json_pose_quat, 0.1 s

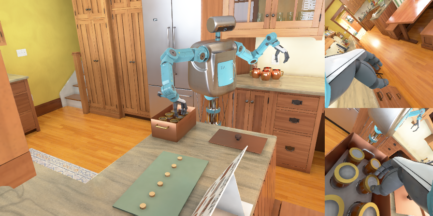R 208 -597 127, 1 1 -100, -2 100 1, 34, tips 15 23 124, 24 72 125, 7 71 125. L 326 474 323, 0 0 -100, -99 -15 0, 44, tips 15 -18 124, 24 -76 125, 6 -76 126. Base. Camera 1279 -1594 735, -73 58 -36, 64 77 -5
{"right": {"position": [0.208, -0.597, 0.127], "rotation": [0.003, -0.009, 1.000, 0.003], "gripper": 0.034, "thumb": [0.015, 0.023, 0.124], "index": [0.024, 0.072, 0.125], "middle": [0.007, 0.071, 0.125]}, "left": {"position": [0.326, 0.474, 0.323], "rotation": [0.000, 0.757, -0.653, 0.000], "gripper": 0.044, "thumb": [0.015, -0.018, 0.124], "index": [0.024, -0.076, 0.125], "middle": [0.006, -0.076, 0.126]}, "base": [0.000, 0.000, 0.000]}

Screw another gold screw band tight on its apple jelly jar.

{"right": {"rotation": [0.000, -0.204, 0.979, 0.001]}, "left": {"thumb": [0.015, -0.017, 0.124]}}
